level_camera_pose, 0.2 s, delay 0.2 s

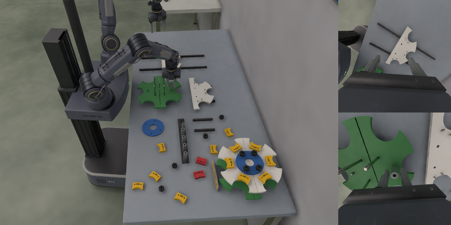R 1 1115 1250, 0 100 0, 100 0 -2, 31. L -87 944 1621, 0 100 0, 88 0 48, 81. Base. Camera 2036, -1 74 67, 100 1 0
R500779562500600500600500498031 L478736655500600500588500548081 B500500500

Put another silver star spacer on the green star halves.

R500774562500600500600500497035
